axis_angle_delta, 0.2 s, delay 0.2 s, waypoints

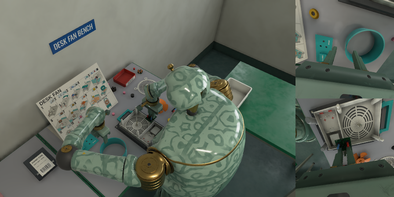R 360 -132 121, 2 -1 -100, 100 0 2, 13. L 479 148 99, -1 0 -100, -100 1 1, 50. Base. Camera -158 519 1231, 42 -50 -76, -77 -64 0

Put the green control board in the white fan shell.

right position: -2.9 0.1 -2.7; rotation: 0.40 0.81 0.42 1.1; gripper: 0.6
left position: 3.7 2.7 -0.7; rotation: -0.14 -0.55 0.82 1.0
base: 0.0 0.0 0.0
